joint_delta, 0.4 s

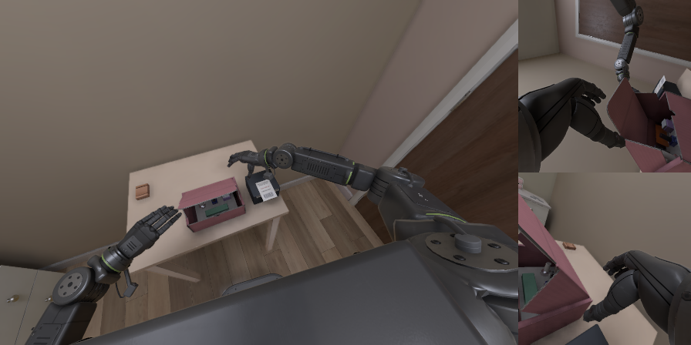R joints 43 43 -66 97 77 -25 -8, 522 -48 939, 7 44 -89, 65 66 38, 74, tips 13 -4 105, 18 83 106, 4 82 106, -11 82 103, -23 83 89. L joints -35 38 8 126 126 -39 -120, 357 181 991, 69 -48 -54, -5 72 -69, 71, tips 13 2 105, 17 -81 105, 4 -81 105, -10 -81 102, -23 -80 90. Torso joints 811. Base. Head -15 54. Camera 122 -19 1472, 57 -15 -81, -26 -97 0

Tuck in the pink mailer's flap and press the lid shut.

R551418513440426374758501t500501500i500500500m500499500r500500500l500501500 L569456388537405570454499t500500500i500500500m500500500r500501500l500498499 B500500500
